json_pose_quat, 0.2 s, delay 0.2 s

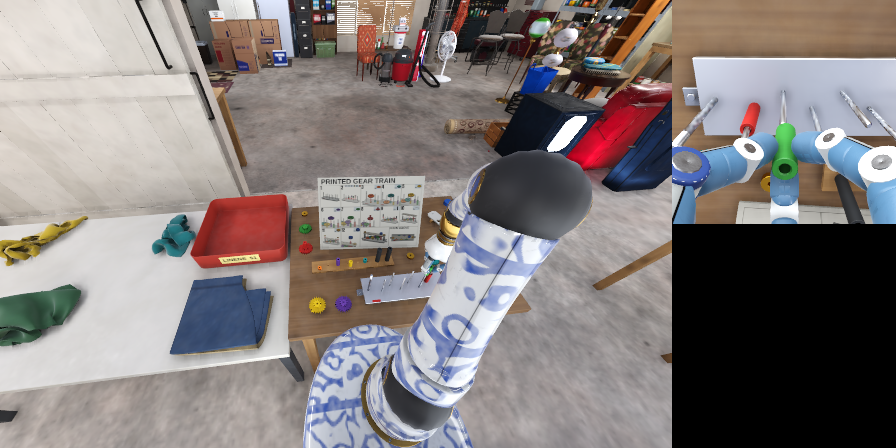R 371 -206 152, 0 0 -100, 49 87 0, 11, tips 0 -13 147, 13 7 146, -11 7 146. Base. Camera 19 142 779, 68 -8 -73, -11 -99 0
{"arm": {"position": [0.371, -0.206, 0.152], "rotation": [0.000, -0.256, -0.967, -0.001], "gripper": 0.011, "thumb": [0.000, -0.013, 0.147], "index": [0.013, 0.007, 0.146], "middle": [-0.011, 0.007, 0.146]}, "base": [0.000, 0.000, 0.000]}

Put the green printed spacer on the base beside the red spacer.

{"arm": {"position": [0.373, -0.207, 0.142], "rotation": [0.012, -0.256, -0.967, 0.016], "gripper": 0.000, "thumb": [0.000, -0.007, 0.144], "index": [0.006, 0.003, 0.143], "middle": [-0.004, 0.002, 0.142]}}
